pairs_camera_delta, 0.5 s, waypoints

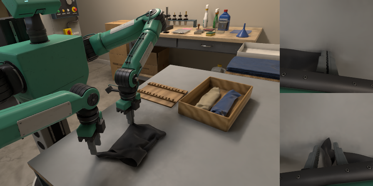R -158 193 651, 5 88 47, 13 -47 87, 34. L -40 124 804, 6 88 47, 57 -42 71, 2. Base. Camera 514, -6 -88 -48

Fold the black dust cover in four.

R: position x=+1 y=+22 z=+12 rotation rx=+0.0 ry=-0.2 rz=-0.2 | L: position x=+0 y=+0 z=+0 grip=-1 | base forward=+0 left=+0 turn_left=+0.0
